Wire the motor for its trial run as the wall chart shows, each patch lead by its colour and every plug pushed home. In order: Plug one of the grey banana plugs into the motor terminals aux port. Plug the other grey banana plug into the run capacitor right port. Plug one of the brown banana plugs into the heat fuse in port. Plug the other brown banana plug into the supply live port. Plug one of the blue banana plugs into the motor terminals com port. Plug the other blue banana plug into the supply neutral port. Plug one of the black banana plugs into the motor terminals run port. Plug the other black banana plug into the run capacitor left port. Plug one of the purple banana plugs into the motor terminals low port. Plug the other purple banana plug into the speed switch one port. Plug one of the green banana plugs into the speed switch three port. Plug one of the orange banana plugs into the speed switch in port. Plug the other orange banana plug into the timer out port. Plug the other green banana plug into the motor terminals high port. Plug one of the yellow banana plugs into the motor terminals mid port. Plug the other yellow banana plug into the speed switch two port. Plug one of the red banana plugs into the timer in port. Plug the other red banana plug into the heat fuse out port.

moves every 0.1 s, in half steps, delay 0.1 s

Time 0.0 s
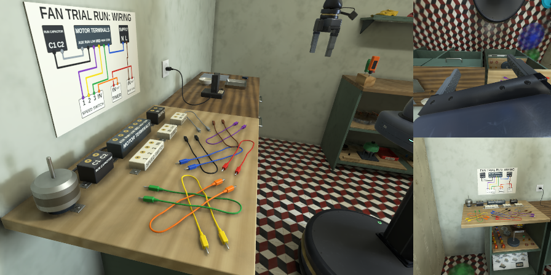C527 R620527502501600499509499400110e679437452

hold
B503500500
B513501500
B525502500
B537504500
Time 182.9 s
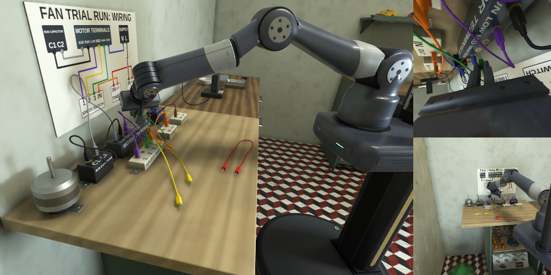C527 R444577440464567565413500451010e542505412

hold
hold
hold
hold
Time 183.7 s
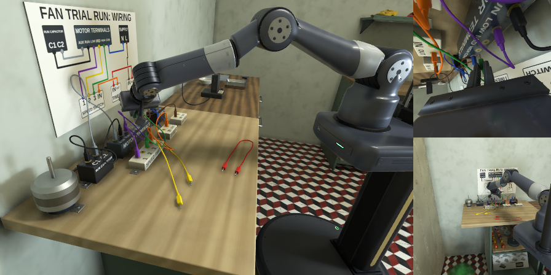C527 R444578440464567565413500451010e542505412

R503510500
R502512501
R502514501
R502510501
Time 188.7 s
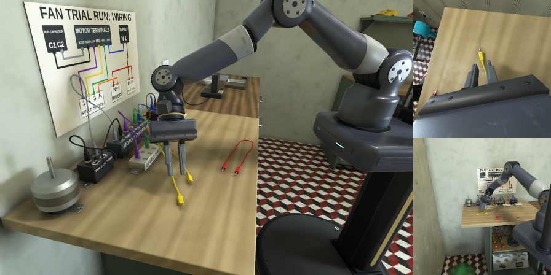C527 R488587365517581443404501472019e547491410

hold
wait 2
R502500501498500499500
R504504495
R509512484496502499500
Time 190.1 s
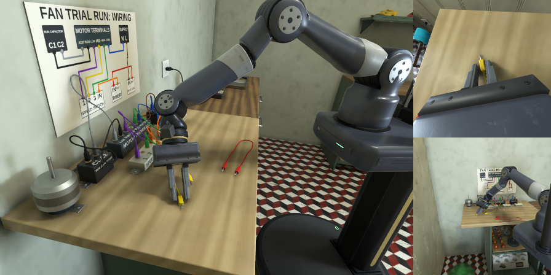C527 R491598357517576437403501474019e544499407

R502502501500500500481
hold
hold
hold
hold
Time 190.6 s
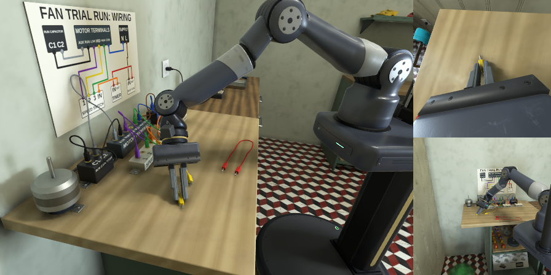C527 R491598357518576437403501474010e544500407

hold
R502476504505496504500
R503450512512494511500
R505430538526490522500
R506430564539486528500
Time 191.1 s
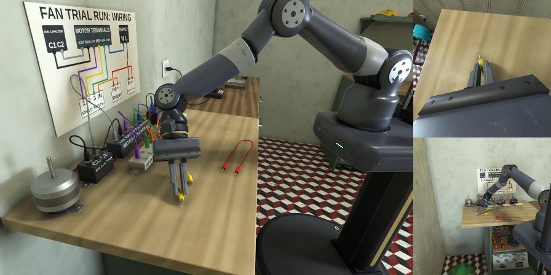C527 R491593358516579441404498472010e546494406

R506436588548486530500
R508450602549486528500
R506454611548484530500
R503454616549482531500
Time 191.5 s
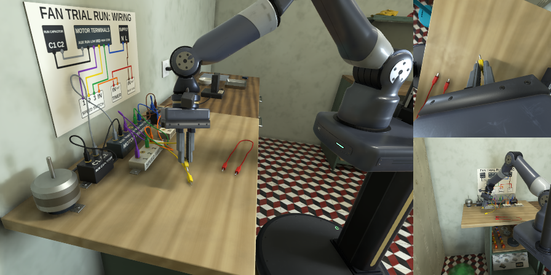C527 R492580375502595470409490460010e557474408

R487458614548480532500
R467462614547478534500
R446470609544478534500
R428474603543478533500
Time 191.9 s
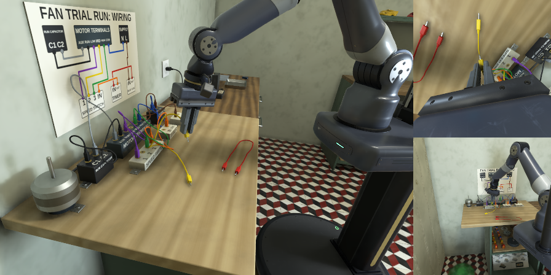C527 R490572399481598503419486443010e566462411

R418478596541476532500
R413484590539472531500
R404496579538470530500
R393508563535468527500
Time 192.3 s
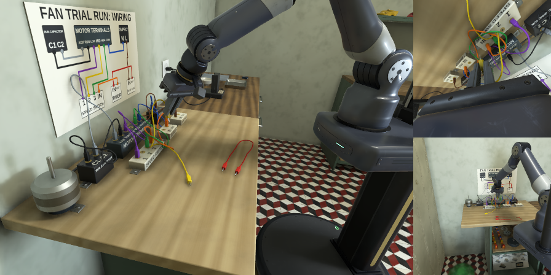C527 R473567420457586526435489425010e564464415

R388522545531468525500
R393530529528470523500
R418536517518480516500
R447536511506494509500
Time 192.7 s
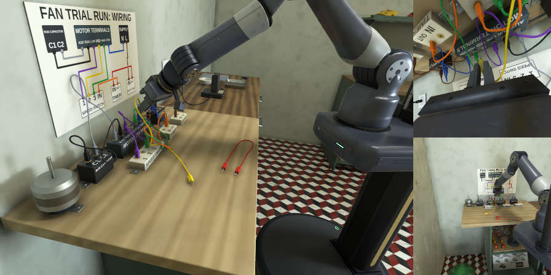C527 R450571431436570532455499411010e553477418

R475524507
R492514504
R500506503
hold
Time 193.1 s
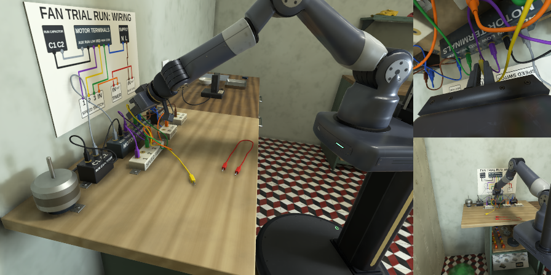C527 R442577432433567532457500410010e548486418

hold
hold
R511500505500498500500
R519500511
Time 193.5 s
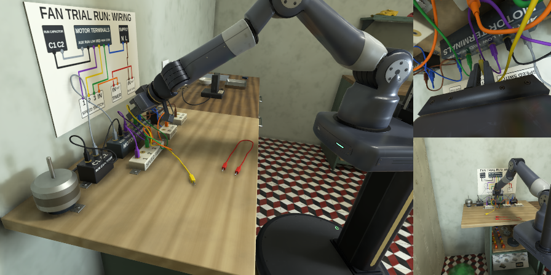C527 R443578432433567532458500409010e548486418

R525498516
R525502516
R517508510
R508510503
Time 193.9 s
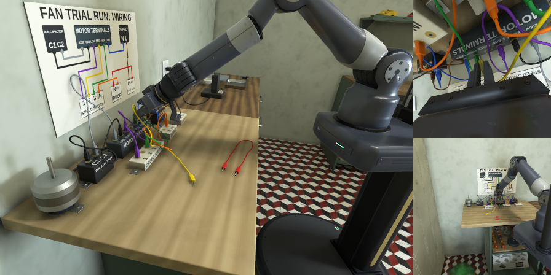C527 R447578435432567531458500409010e550483420

R498510499
R494508495
R487504491
R484502488
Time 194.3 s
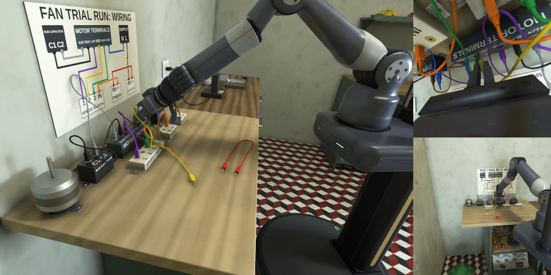C527 R447580435432567531458500409010e549484420

R479502488
R481502489500500500500
R489502492
hold
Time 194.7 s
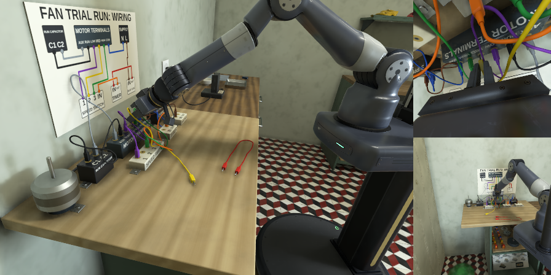C527 R443580432433567532458501409010e547487418

hold
hold
hold
R505500504
R505506504
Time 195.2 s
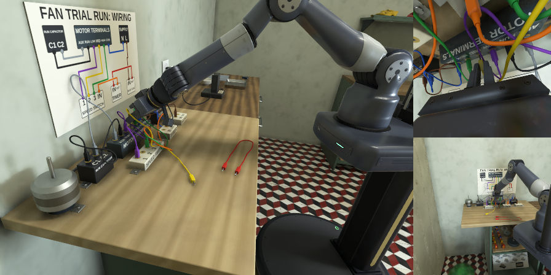C527 R442581432432566532458500409010e547488418

R505514504
hold
hold
hold
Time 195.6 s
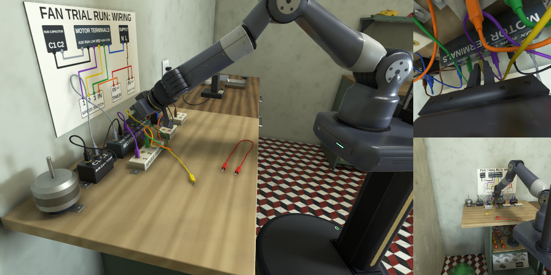C527 R442582432432566531458500409010e547489418

R503506502
R503508502
R503508502
hold
hold
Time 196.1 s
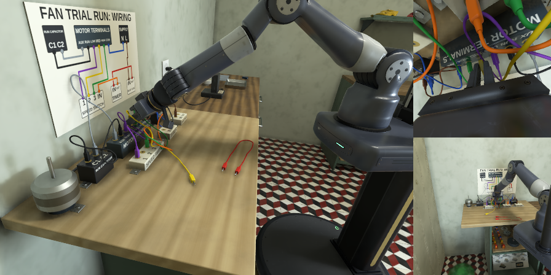C527 R442583432432566532458500409010e546489418

R503510502
R503512502
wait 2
R503504502
R503500502500500497512
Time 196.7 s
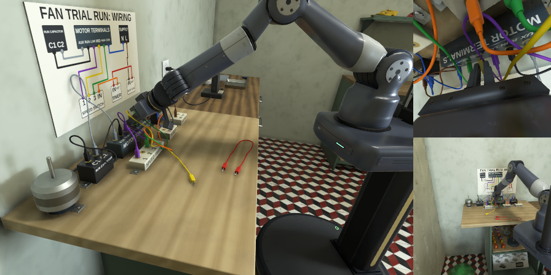C527 R442583432432566532458500409010e546490418

R503498502
hold
hold
R502494501
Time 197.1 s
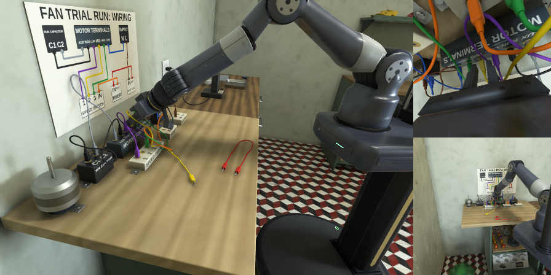C527 R442583432432567532458501409022e546490418

R498482503498500496500
R493472507496500495500
R494474505498500496500
R496484502
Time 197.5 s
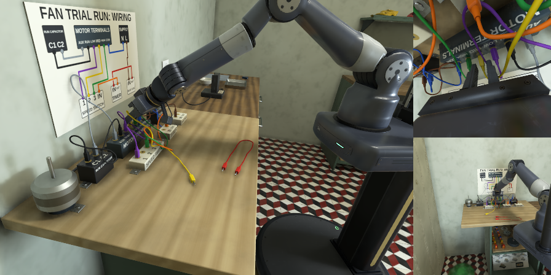C527 R441580433434569531458500409022e547488419

hold
R502494501
hold
R502498501500500500478
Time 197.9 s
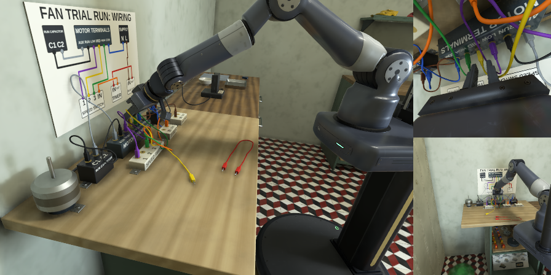C527 R441578433435569531458501409022e547487419

hold
hold
hold
hold
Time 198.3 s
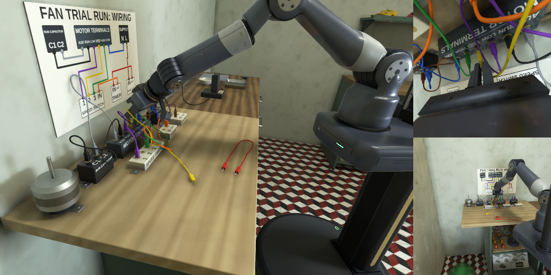C527 R441578433435569531458501409006e547488419

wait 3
R503506500
R501514498499500502500
R501524498
R503532500
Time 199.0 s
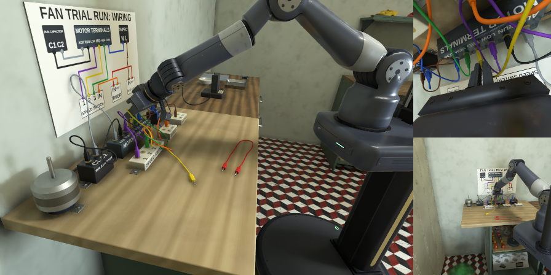C527 R440578433434568531458500409006e547488419

R504536501
R503540502
hold
hold
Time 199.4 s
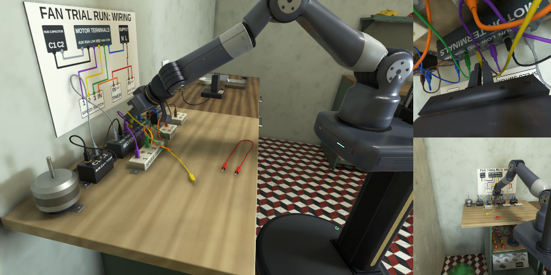C527 R440579433432567531458500409006e547489419

R503530502
R503522502
R502516501
R502512501
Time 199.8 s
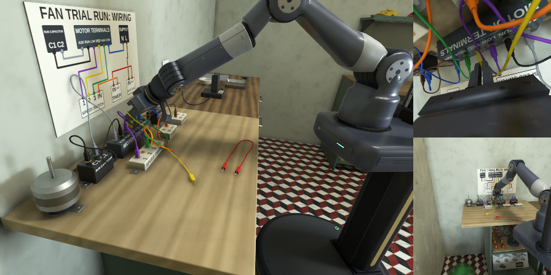C527 R441579433433568531458500409006e547489419

R502510501
hold
hold
R502500501500500500500
hold
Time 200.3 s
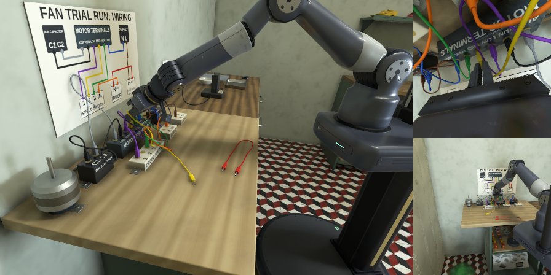C527 R441579433434568531458500409006e547488419

hold
hold
R502498501
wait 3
R502498501500500500513
hold
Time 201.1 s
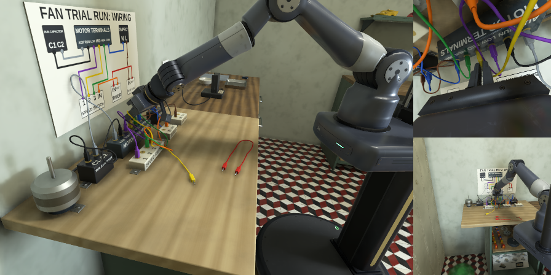C527 R441579433434568531458500409006e547488419

hold
hold
hold
hold
R517484493500500497500
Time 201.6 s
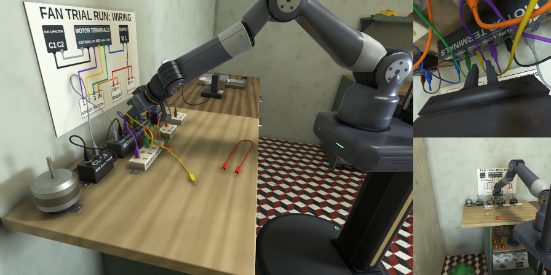C527 R441579433434569531458500409019e547488419

R538466485498500496500
R554442477492508494500
R565432471484518488500
R573446461474528481500
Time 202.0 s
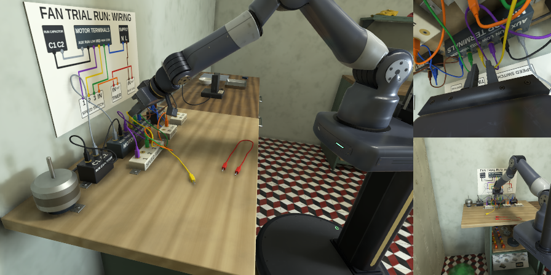C527 R447572430437571530456499410019e552479418

R578466450466534475500
R574494442463532469500
R571512440461528465500
R565522441460524464500
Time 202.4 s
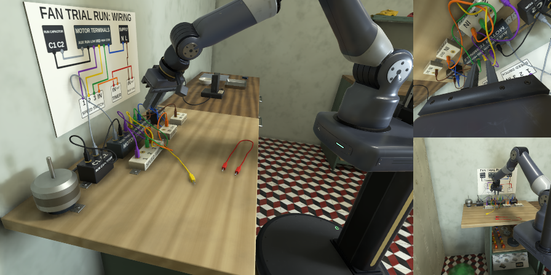C527 R463565419456586524436489424019e559469415

R561520443458522462500
R561522446458520462500
R557522448457518464500
R556522449455516463500
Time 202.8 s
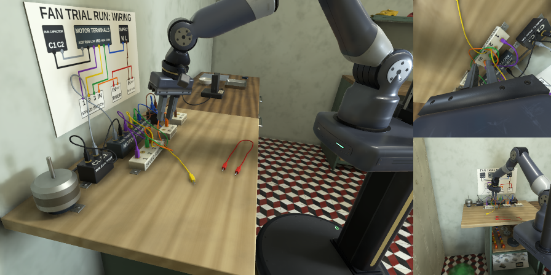C527 R476569406483599502422487439019e559469415

R554522450454514462500
R550526455454514462500
R546534457454512462500
R536542464453512463500
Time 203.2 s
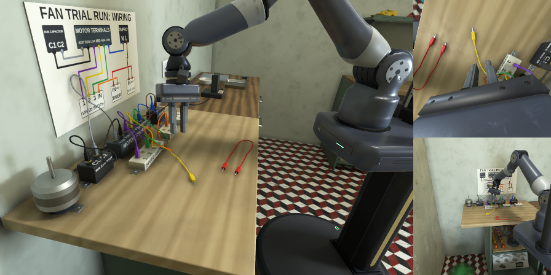C527 R487574395508595470412492452019e554475419

R526548474455512467500
R515542486463512476500
R507532493473508483500
R504518498484504491500
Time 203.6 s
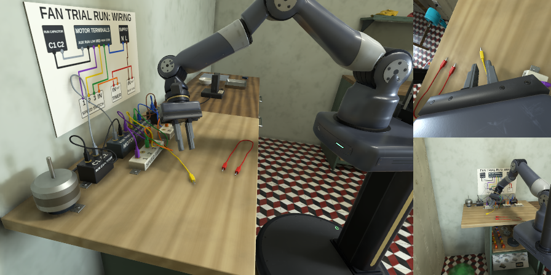C527 R492584389524576440408499462019e547489424

R503510500491502496500
R503500500496502499500
R502500501
hold
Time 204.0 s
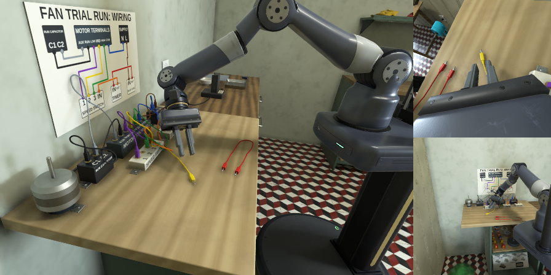C527 R493586389526570433407500464019e545494426

hold
hold
R508508486
R514518471500502500500
R519532460
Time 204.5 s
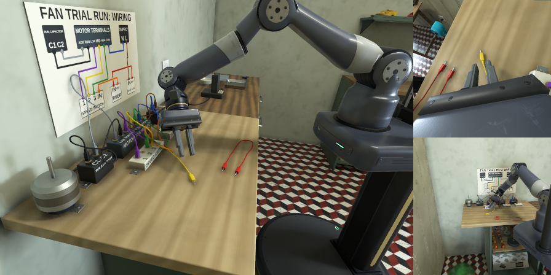C527 R493587388526570433407500464019e544494426

R520540458
R514538471
R507530487
R504520498
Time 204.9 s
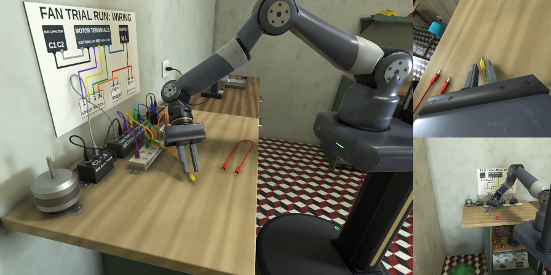C527 R496595379526570433406501465019e544497421

R503510500
R502502501
R502502501500502500481
hold
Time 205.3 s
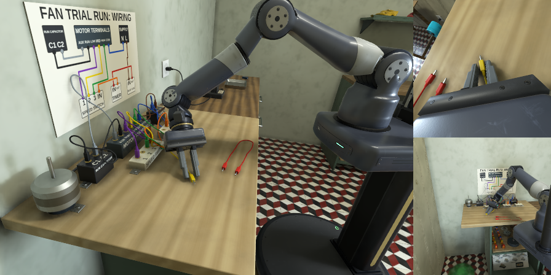C527 R497598379526570433406500465019e543499421

hold
hold
hold
hold
R502482501506496505500
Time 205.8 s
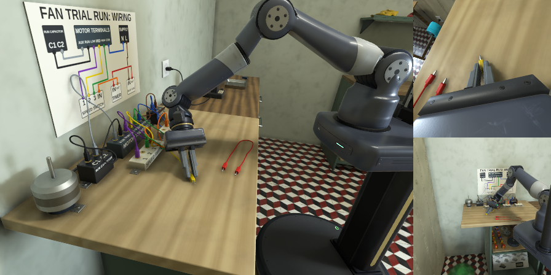C527 R496598379525570433406501466010e543499421

R500464503514494508500
R496452505528490515500
R496454509541484522500
R488454513547482527500
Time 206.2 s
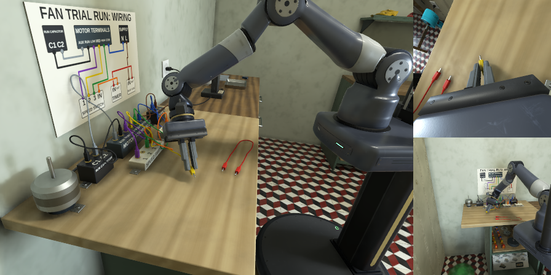C527 R496591380522581446408499460010e546491418

R484458518548482530500
R479460522547482531500
R477462525545482533500
R471464531544482534500
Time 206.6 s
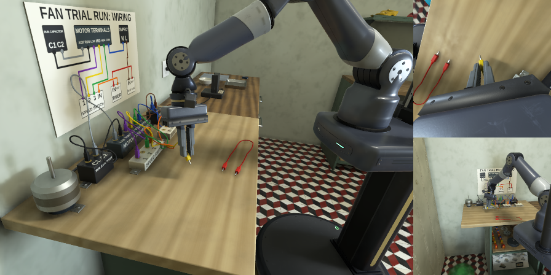C527 R492582384508598480415496447010e554477410

R468466534543482536500
R465468534540480536500
R463466535539478538500
R457470536537476537500
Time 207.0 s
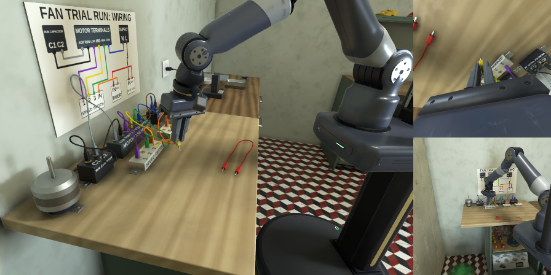C527 R484575391482598511426494433010e561470405

R451478536536474539500
R444490533535470537500
R437504529533466533500
R432522522527466527500
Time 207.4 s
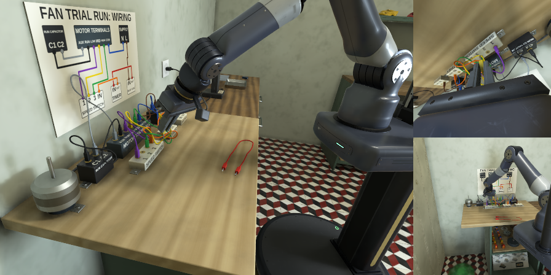C527 R473572398453583528443496418010e563468402

R436536518519470521500
R448542514511482513500
R465542511504496505500
R483532507
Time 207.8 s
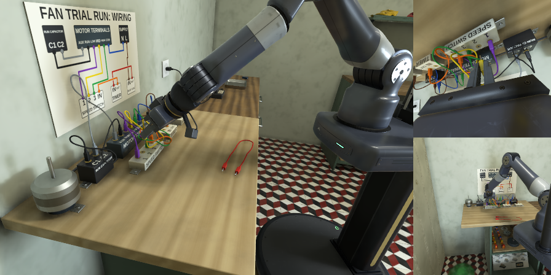C527 R460580401438573528459500409010e556477402

R495518504
R500506503
hold
R503500502
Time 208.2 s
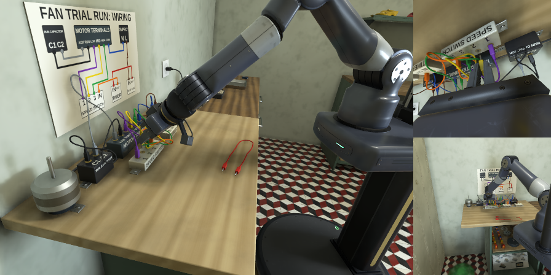C527 R459583402438573529458500409010e553482402

hold
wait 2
R509498494
R519496487
R523498482
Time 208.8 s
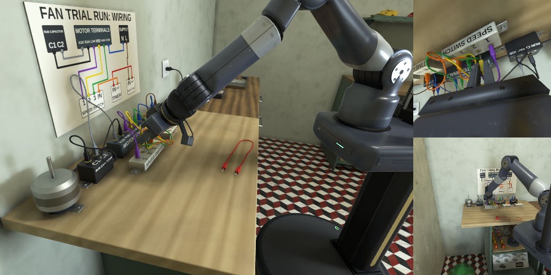C527 R459583401438573529458500409010e554481401

R523502482
R515506489
R505508496
R498510503
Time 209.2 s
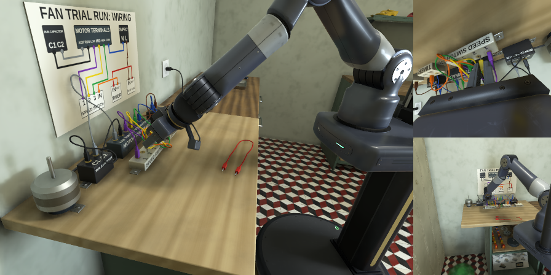C527 R463584398438573529458500409010e555480399

R494508508
R489504515
R487500518
R484498518
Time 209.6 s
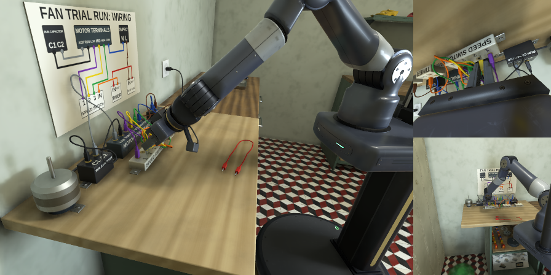C527 R462586399438573529458500409010e554482400

R484498518
R491498513
hold
hold
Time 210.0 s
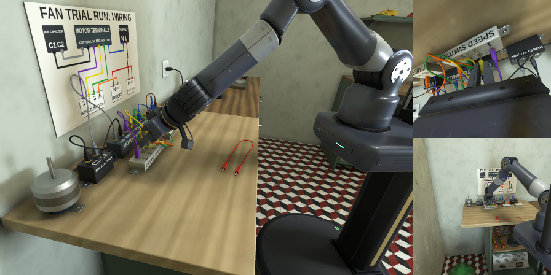C527 R459586402438573529458500409010e552483402

R502500501
R502502501501500498500
R502508501
R502514501
hold
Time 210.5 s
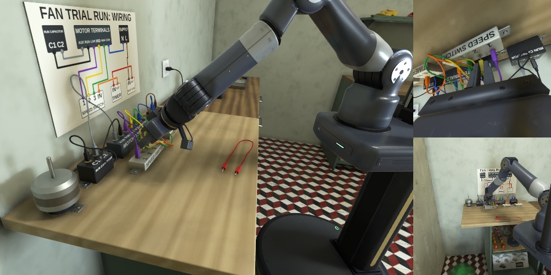C527 R459587402438573529458501409010e552484401

hold
hold
R502512501
R502522501
